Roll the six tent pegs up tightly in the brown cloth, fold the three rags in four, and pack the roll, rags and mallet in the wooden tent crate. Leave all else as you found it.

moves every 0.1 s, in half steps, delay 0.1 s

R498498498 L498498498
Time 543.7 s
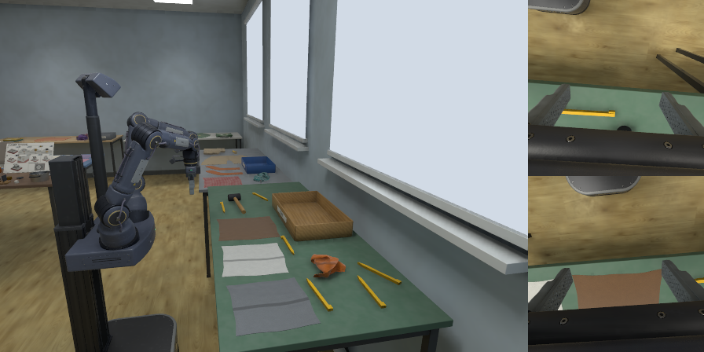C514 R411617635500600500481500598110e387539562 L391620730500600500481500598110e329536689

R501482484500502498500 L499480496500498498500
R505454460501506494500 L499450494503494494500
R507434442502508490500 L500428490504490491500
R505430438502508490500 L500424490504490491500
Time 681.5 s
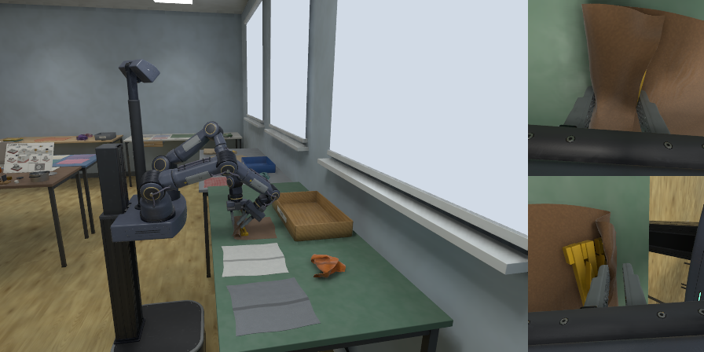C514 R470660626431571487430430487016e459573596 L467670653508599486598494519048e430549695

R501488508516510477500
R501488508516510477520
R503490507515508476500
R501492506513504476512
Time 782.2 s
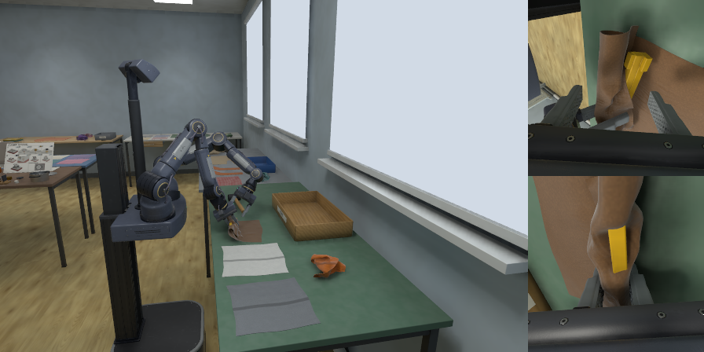C514 R463666635540589523412544484026e418540638 L462653656453579461581556516080e434565715

R494500497495500528500 L491496502504500480500
R494500497496500524500 L492496499503500482500
R499498496496500522500 L494496497503500482500
R497496495495500526500 L494496497504500480500
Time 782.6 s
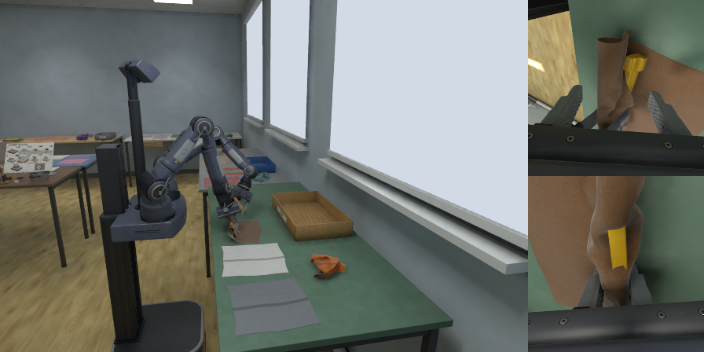C514 R462666635522596519405525483026e432535609 L461653657465586463588543517080e430557717

R495496495495500530500 L492496497504500478500
R491498496496500532500 L492496497504500476500
R490498500496498532500 L490496498504500476500
R490498500494498531500 L490496498506500479500
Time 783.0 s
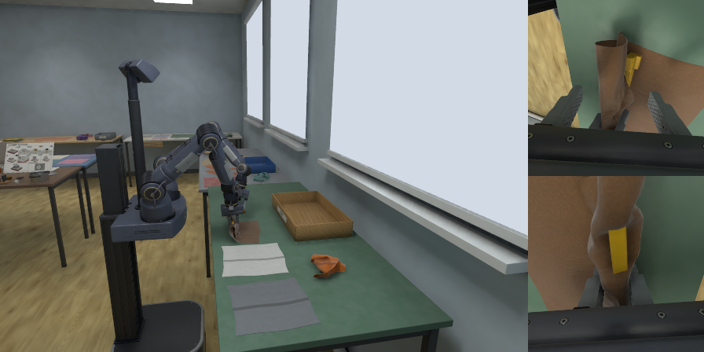C514 R462666634502599515402505482026e443544583 L460652656479591466594528518080e425550717

R490498498495500530500 L492498497504500478500
R490500498495500530500 L492498497504500476500
R492498499494500531500 L492498499504500476500
R492498497494500531500 L491498496504500478500
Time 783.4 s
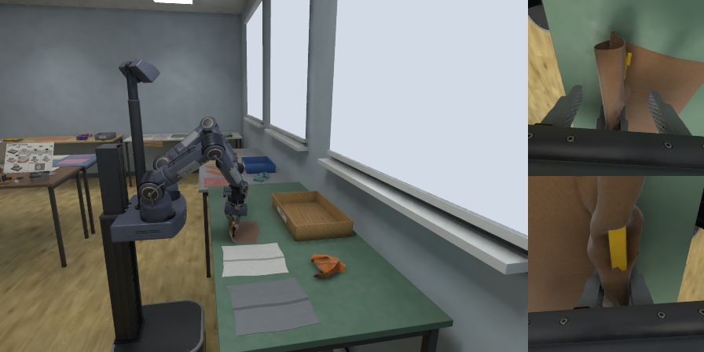C514 R461666633480597511403482482026e449552577 L458652655495595469598512519080e420543715

R492496497495500530500 L492500497504500478500
R492498497495500530500 L492500499506500477500
R494498499495500530500 L492500497506500477500
R494498499495500530500 L493500495504500476500
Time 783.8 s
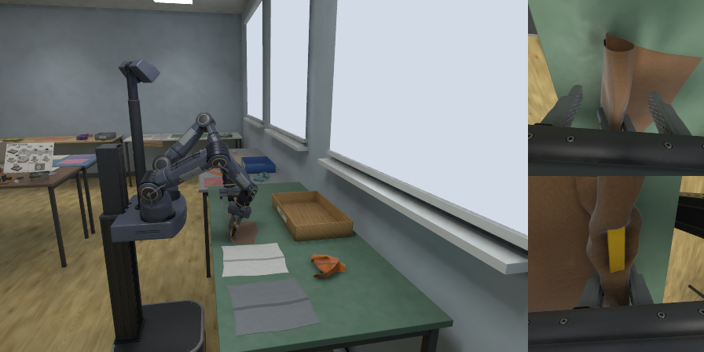C514 R460665633458591508410460483026e453561577 L457652655510595472598495519080e416537709

R494496497493500529500 L492502486504500478500
R494496497493500529500 L494500477504500478500
R494496497494500531500 L498502467504500476500
R492498497494500531500 L498502465504500476500
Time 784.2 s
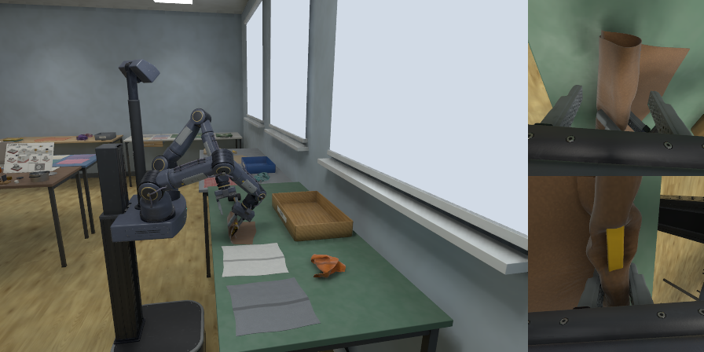C514 R459665632439579504421440486026e457570581 L456653652526593475596478518080e412531695

R494498497495500530500 L498502465506500479496
R494496499495500530500 L498502465506500479500
R494494499495500530500 L499502463504500476500
R494496499493500529500 L500502465504500476500
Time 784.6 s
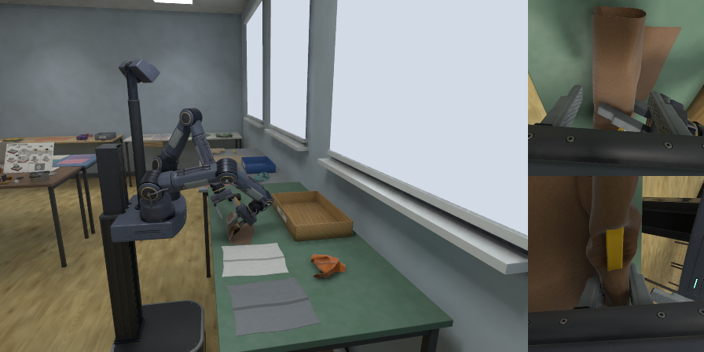C514 R458665632423563501437423488026e461580585 L456654644541589478591462517080e404529666

R496496499495500526500 L501502472504500478500
R498498500497500514500 L499500486
L497500495501500496500
R498498502
